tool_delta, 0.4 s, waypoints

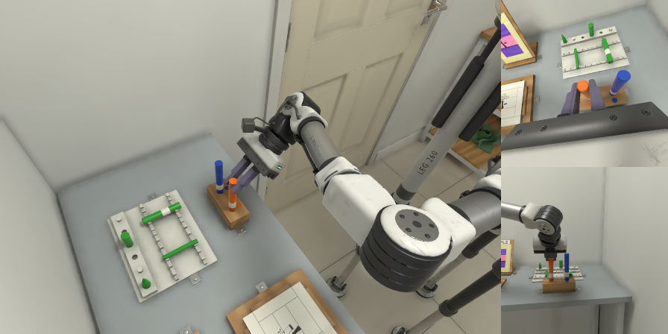R -11 600 456, -63 67 -39, -53 0 85, 18. Base. Camera 739, 3 76 65, 100 -5 0

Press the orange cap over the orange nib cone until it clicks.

R500499503501497501515 B500500500
